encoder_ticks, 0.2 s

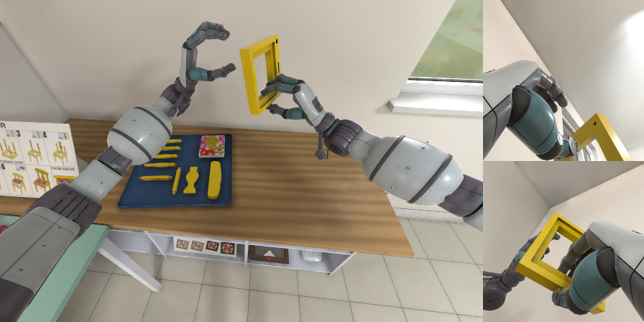R joints 76 48 -69 99 37 32 34, 757 -16 375, 42 88 -20, 9 18 98, 23, tips 21 34 153, 29 77 154, 6 77 154. L joints 68 32 -37 77 9 65 87, 767 113 497, -6 -97 24, -10 -23 -97, 57, tips 22 -19 153, 30 -96 155, 6 -96 154. Torso joints 496. Base. Head 6 46. Camera 188 7 684, 69 7 -72, 10 -99 0
2915,2589,1267,3172,2464,2409,2438,23,21,34,153,29,77,154,6,77,154,2816,2413,1622,2927,2149,2786,3035,57,22,-19,153,30,-96,155,6,-96,154,496,0,0,2048,2117,2572

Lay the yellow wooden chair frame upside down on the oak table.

2976,2590,1207,3151,2411,2460,2524,8,24,66,143,30,57,147,7,65,149,2825,2409,1620,2916,2145,2798,3035,57,22,-19,153,30,-96,155,6,-96,154,496,0,0,2048,2116,2572
